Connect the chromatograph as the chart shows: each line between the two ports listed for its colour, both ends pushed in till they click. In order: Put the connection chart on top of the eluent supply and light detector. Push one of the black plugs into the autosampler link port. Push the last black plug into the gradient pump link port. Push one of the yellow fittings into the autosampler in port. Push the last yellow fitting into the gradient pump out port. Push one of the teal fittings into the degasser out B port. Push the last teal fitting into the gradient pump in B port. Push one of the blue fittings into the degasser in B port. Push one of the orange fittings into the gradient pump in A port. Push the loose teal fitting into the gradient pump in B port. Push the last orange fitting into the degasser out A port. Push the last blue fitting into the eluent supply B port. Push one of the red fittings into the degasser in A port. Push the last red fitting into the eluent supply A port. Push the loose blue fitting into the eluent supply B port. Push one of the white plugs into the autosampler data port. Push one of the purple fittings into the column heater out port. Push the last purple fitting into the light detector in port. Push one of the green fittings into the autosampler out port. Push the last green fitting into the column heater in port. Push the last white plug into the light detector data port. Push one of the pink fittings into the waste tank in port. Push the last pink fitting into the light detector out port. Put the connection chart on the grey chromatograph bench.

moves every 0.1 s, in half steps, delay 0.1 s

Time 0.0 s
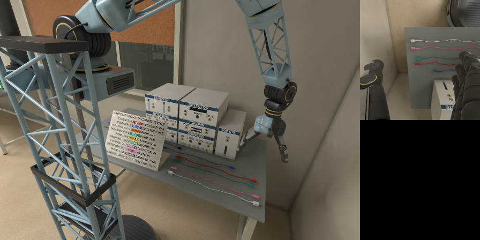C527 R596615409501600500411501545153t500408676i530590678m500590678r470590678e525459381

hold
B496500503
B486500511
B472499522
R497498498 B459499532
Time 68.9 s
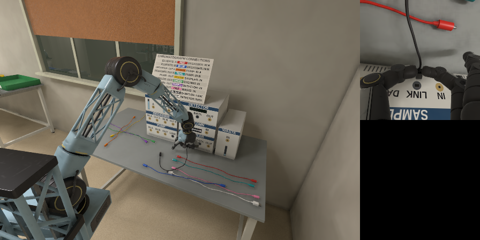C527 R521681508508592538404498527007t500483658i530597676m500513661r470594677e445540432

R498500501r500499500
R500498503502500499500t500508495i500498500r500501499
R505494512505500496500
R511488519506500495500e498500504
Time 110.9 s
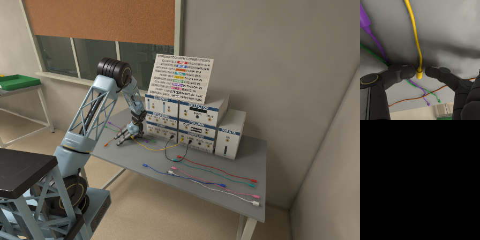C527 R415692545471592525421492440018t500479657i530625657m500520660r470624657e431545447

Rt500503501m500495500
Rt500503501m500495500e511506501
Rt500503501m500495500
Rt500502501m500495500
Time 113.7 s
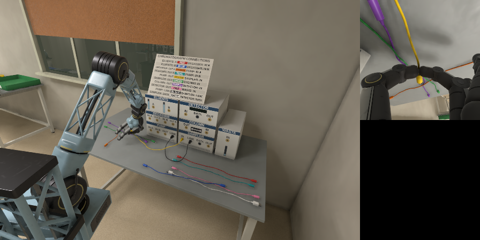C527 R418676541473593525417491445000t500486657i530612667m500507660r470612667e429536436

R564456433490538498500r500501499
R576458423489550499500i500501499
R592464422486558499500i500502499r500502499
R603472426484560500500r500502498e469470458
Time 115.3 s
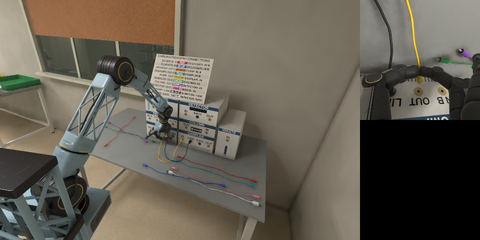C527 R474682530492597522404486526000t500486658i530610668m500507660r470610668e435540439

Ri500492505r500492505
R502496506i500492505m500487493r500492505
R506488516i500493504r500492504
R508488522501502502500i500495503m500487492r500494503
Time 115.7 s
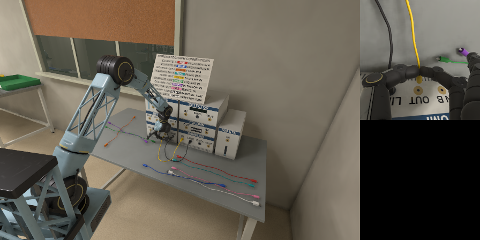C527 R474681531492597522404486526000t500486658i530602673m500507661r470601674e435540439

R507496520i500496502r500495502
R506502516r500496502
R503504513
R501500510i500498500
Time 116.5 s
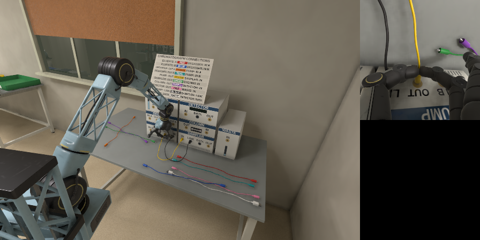C527 R474680536491597522405485527000t500486659i530601673m500507661r470601673e434542441

Rt500506497i500509495m500491495r500509495
Rt500507496m500490494r500506497
Ri500503498
Rt500508495m500489493
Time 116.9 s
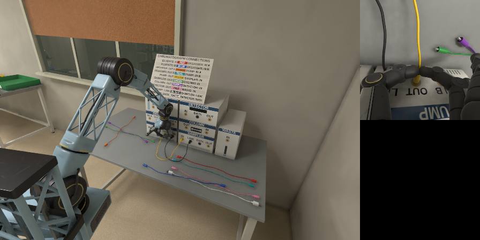C527 R474680536492597522405485527000t500486659i530610668m500507661r470611668e434542442

R498498504m500488493
R497496503t500509495m500487492
R498496504i500499501
R502498509t500510494m500486491r500499500
R503498513i500498501
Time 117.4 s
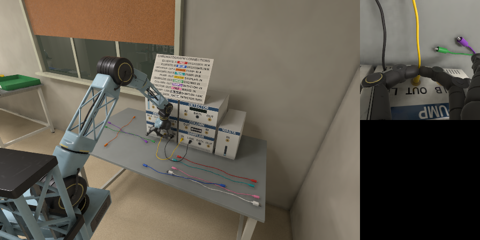C527 R474679536492597522405485527000t500486659i530610668m500507661r470611668e434542442

R505498514502498499500t500511493i500498501m500485490r500498501
R503498513i500498501m500484490r500497502
R503498513t500512493i500498501m500484489
Ri500497502m500483489r500497502
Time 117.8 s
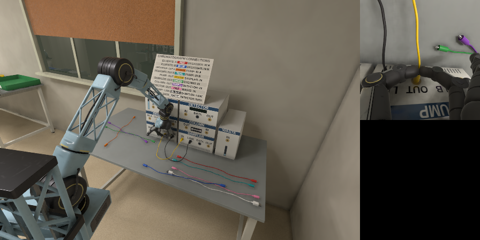C527 R474679537492597522405486527000t500486659i530608669m500507660r470608669e434543442

R503498513m500482488r500497501
Rt500513492i500497502r500497501
Rm500481487r500498501
hold
Rt500514491i500497501m500479486r500498502
Re489506512
Rt500515491i500497501m500478485r500497502e480506517
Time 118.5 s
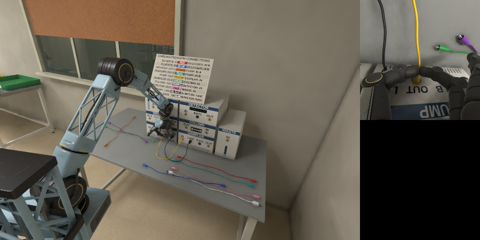C527 R474679537492597523405486527000t500486659i530602673m500507660r470603672e433543443

Re480506517
Rt500515490i500499501
R501498507t500509493i500507497m500487490r500506496e488504508
R500498503t500499498i500518489m500502497r500516490e490500504
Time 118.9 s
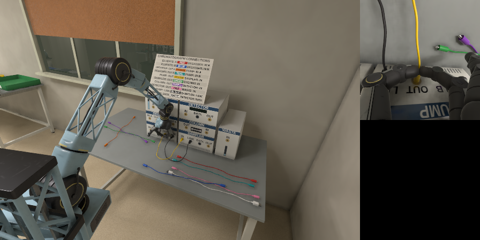C527 R474679537492597523405485527000t500486659i530601673m500507660r470601674e430543444

Rt500493500i500519487m500512499r500518488e497500503
Rt500492500i500515488m500513500r500515489
Rt500492501i500509492r500510492
R501498502t500493500i500505496m500504501
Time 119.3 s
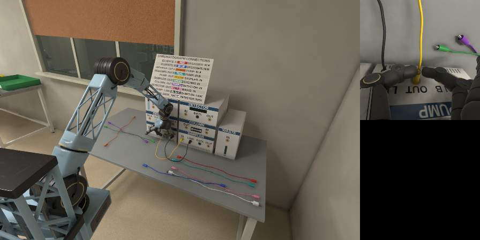C527 R474679537492597523405486527013t500481658i530621660m500518659r470620661e429543445

R500492497
R496484490t500498500
R492474478t500501500
R491470468
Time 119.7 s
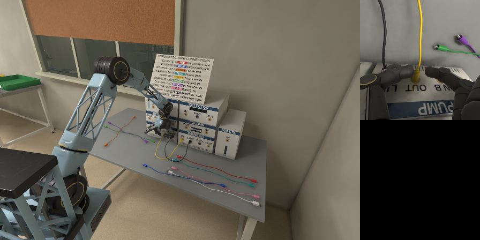C527 R474677536492597523405486526021t500476658i530625657m500520660r470625657e428540442

R492474451500506500500t500502500
R497480433500512500500
R520482413500518500500
R548480402502524499500
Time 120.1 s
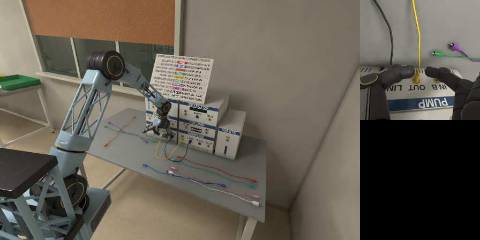C527 R473672524493597524406486532019t500478657i530625657m500520660r470625657e426532432

R570484401502530499500
R584486405502534499500
R595488411500536497500e506486468
R602490416502540496500e507492478
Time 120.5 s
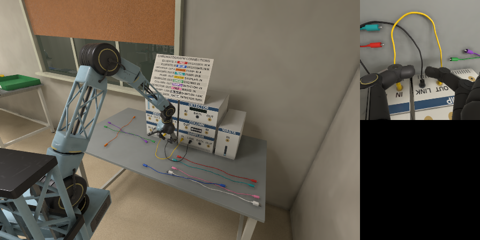C527 R488669504500596527416486552019t500478657i530625657m500520660r470625657e427527421

R603492423502542496500e511496485
R606494423502544496500
R611496427500546494500
R611496429500548494500
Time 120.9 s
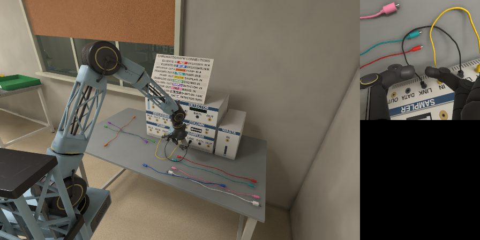C527 R511667487511596527436486575018t500478657i530625657m500520660r470625657e431527419

R611498432500548494500
R614498432499548493500e520520525
R615500437499548493500e523526536
R613502438499546493500e527532540
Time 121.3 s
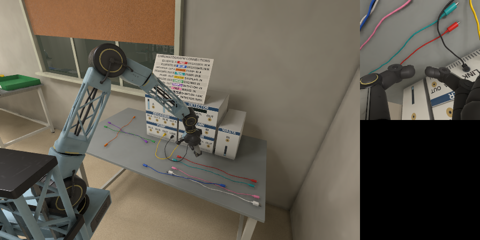C527 R535666472523595521466488593018t500478657i530625657m500520660r470625657e437531423

R616504438499546493500e534538542
R617504440496546493500e535550552
R616506441496544493500e542558557
R617510443498542494500e549564553
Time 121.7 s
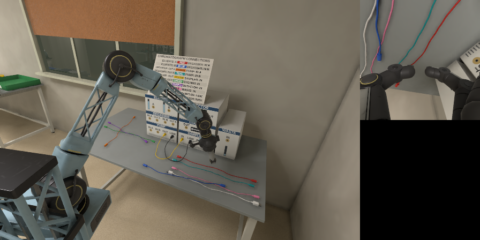C527 R560667459531594511498489599018t500478657i530625657m500520660r470625657e445541433

R617512443498540494500
R614516445498536494500
R601518451498530494500e558576539
R589520456498524494500e548588551
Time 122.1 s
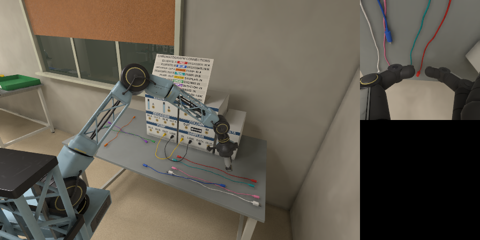C527 R585670447535594500526490596018t500478657i530625657m500520660r470625657e459556441

R579524466499520496500e542594554
R571528469499518496500e542596545
R558534476497514497500e537588536
R538536485497508497500e525574531
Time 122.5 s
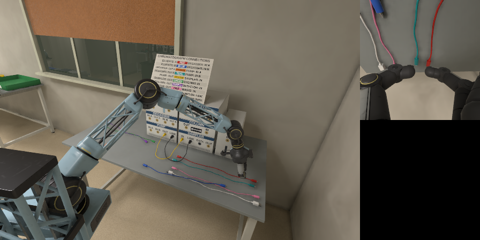C527 R601675439536593493540491591018t500478657i530625657m500520660r470625657e468576450

R517526493500504497500e511546522
R506512498
hold
hold
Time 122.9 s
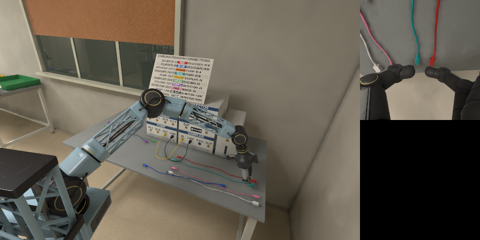C527 R605680437537593492543491590018t500478657i530624657m500520660r470625657e469582453

hold
Re498512510
Re495522518
Re494528521
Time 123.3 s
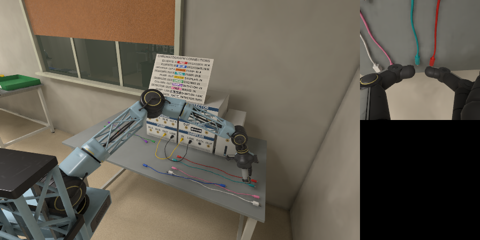C527 R605680438537592492543491590018t500478657i530624657m500520660r470625657e469584455

R500502497500498500500t500499500m500501500e496524517
R503514497500488500500e501508502
R505526496499474498500e511494488
R505540493499464498500e515502490
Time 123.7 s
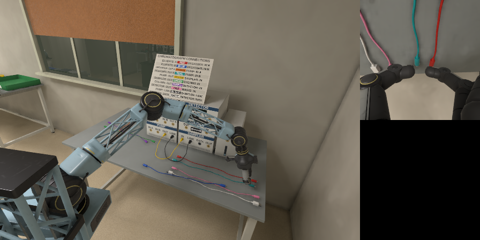C527 R606683437538592495534491594020t500477658i530624657m500521660r470625657e469586456

R505546493500464500500e516520497
R505546496500476500500e512536508
R502536499500490500500e508530509
R498520501
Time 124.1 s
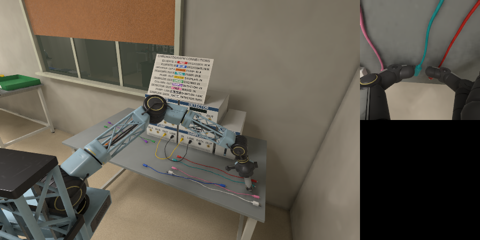C527 R606692437538592501517492598020t500478657i530624657m500521660r470625657e472592456

hold
R499506498500500500500t500499501
Rt500498502
Rt500500502m500498500
R498506501t500503502m500495500
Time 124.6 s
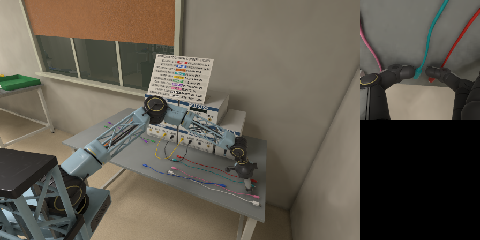C527 R606692436539592501516492598019t500479656i530624657m500520660r470625657e472592456

hold
R498508501t500503501m500495500
Rt500503501m500495500
Rm500495500
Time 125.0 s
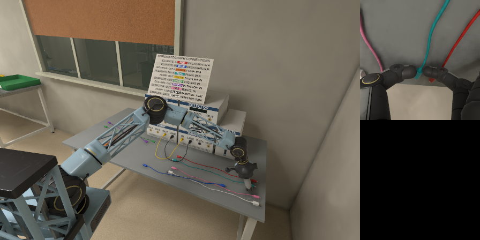C527 R606692436539592501516492598009t500482656i530624657m500514660r470625657e472592456

Rt500502501m500495500
Rt500500501m500496497
R500508503t500507496i500494505m500485491r500497503
Rt500513493i500493506m500477485r500493506
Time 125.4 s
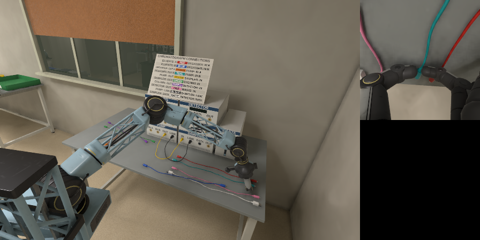C527 R606692436539592501516492598006t500483657i530623658m500512660r470624658e472592456

Rt500515492i500492506m500475483r500491508
Ri500492506r500492506
R500506503i500492506m500475483r500492506
R498500501i500492506r500494504
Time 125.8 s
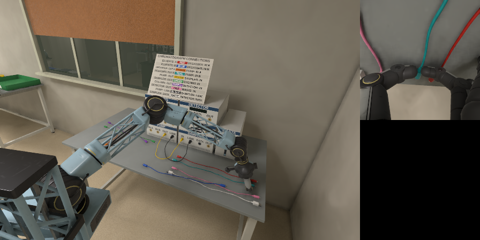C527 R606692436539592502516491598006t500483657i530618663m500512660r470611668e472592456

R500492500i500492506r500498501
R499484498
R499478498t500517489i500492505m500477484r500503498
R500474500t500514490i500492505m500482488r500503498
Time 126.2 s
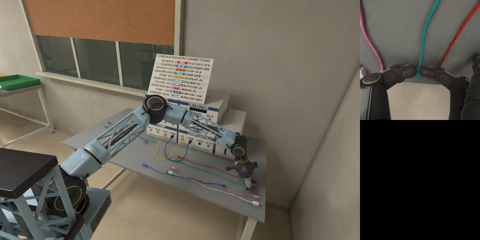C527 R606689436538592502516491598005t500482659i530610668m500510660r470604673e471590456

R501468502t500511493i500492505m500487493r500502499
R500462500t500509494i500492505m500491495e492488499
R500462500i500492504r500503498e492488499
R500476500e496492498
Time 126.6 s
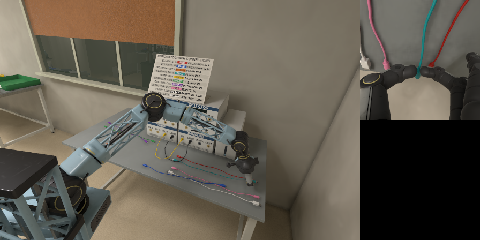C527 R606682437539592501516492598005t500482658i530600674m500510660r470605672e470587456

Re500498500
Ri500497501r500503498
hold
hold
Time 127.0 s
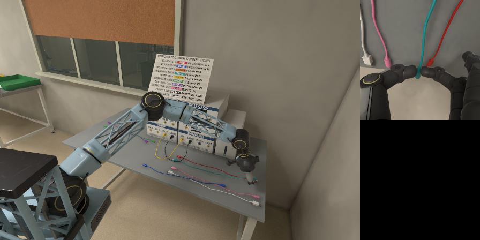C527 R606681436538592501516492598005t500482658i530595676m500510660r470605673e470587456

R503476497
R506448495
R508418491t500509494m500489494e495470486
R509404489m500490495e495468483
R512392489m500489494e498466480
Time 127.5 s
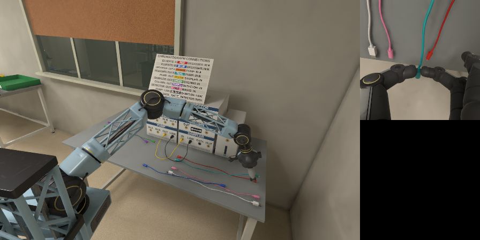C527 R608668435539592501516492598005t500482658i530595676m500511660r470605672e469581453

R512382489t500511493m500486492e500472482
R509380492t500509494i500499500m500489493e498482489
R503380497t500510493m500486491e499488493
R497378503t500512492m500484490e496480490
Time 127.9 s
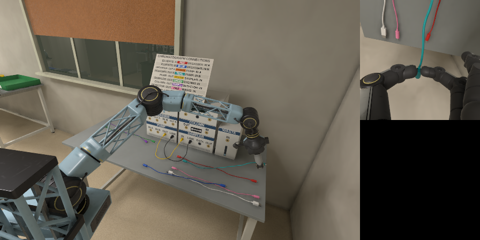C527 R610643433539592501517492598005t500483658i530594676m500511660r470605672e469576450

R491380505t500513491i500501500m500481488e495478488
R487386509t500515490m500479486e490466482
R482392513t500516489m500477484e486458478
R476390515m500478485e486456478
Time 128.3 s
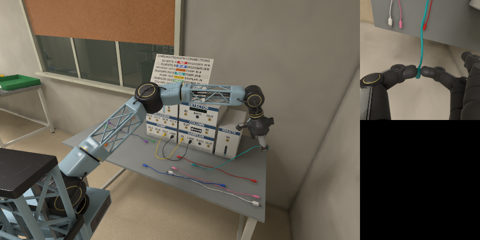C527 R607619434539592501517492598005t500483658i530595676m500511660r470605672e466569447

R470386518t500512491i500498501m500483489e484460479
R464388523500498500500t500514490i500499500m500480487e478462484
R456392528500496500500t500515489m500478485e473460487
R439408537501482502500t500516489m500477484e451450490
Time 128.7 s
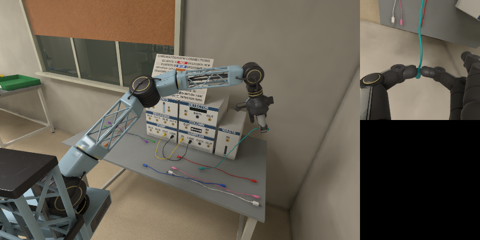C527 R600595439539592502516492598005t500483658i530593677m500511660r470605672e461561443

R420426546503464500500i500501500e429440495
R406452553503446497500e409434500
R398476557503436497500
R397496558503430500500
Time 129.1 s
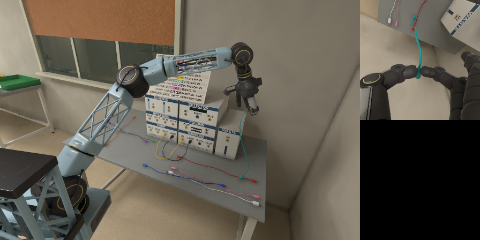C527 R583581449538591515486490598005t500483658i530595676m500511660r470605672e443547442

R400502556503428500500e426440467
R400508556504426502500e439448463
R401510557504426502500e452454460
R399512554503428503500e460460458
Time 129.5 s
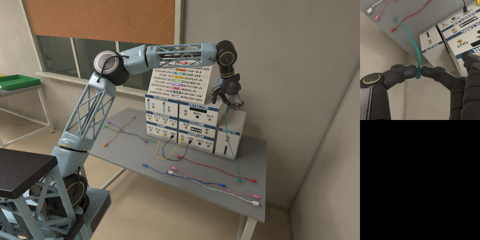C527 R561582461526590534437489577005t500483658i530594677m500511660r470605672e428535435

R397518556503430503500e467466462
R397528556503436503500e469474471
R399536554503444503500e467478478
R402546552503464503500e456482486
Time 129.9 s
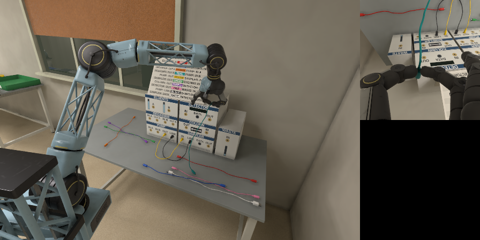C527 R539587473506590543408488538005t500483658i530594677m500511660r470605672e419528428

R406554548500484503500e443482489
R408564546500494503500e437484489
R412570542e438486490
R415572540e441490490
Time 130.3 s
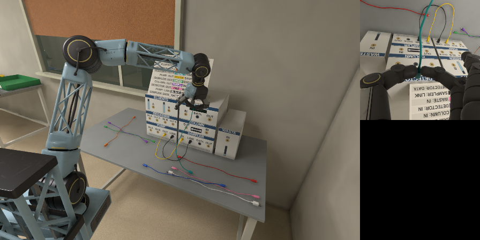C527 R519600484500589545404487526005t500483658i530594677m500511660r470605672e406525425

R412572540e445492492
R412574540e447494494
R415574540e451496495
R415574540e456500499
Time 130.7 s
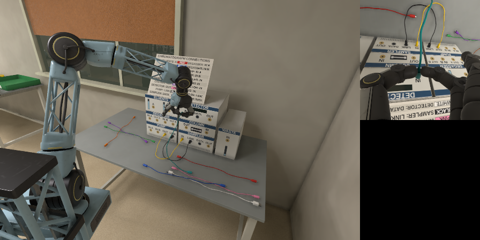C527 R501616492499589545404486526005t500483658i530594677m500511660r470605672e395523424

R414574541e457502503
R416576541e464502502
R419578541e484496490
R422580542e491498492
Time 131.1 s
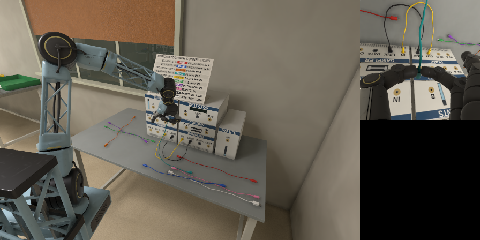C527 R483632501499590545404486526005t500483658i530594677m500511660r470605672e388523423

R424580540e491502505
R425582542
R431582542t500516488m500477485e496512522
R435584544500500500500e501516528
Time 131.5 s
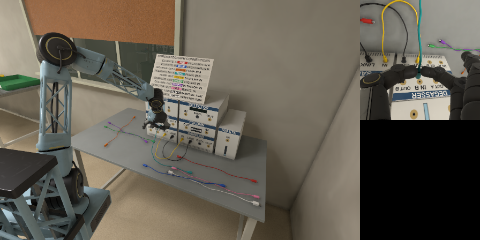C527 R467649510499590544405486526005t500483658i530594677m500511660r470605672e386525427

R439588548
R448590556
R462586566e491550575
R487572570e496556578
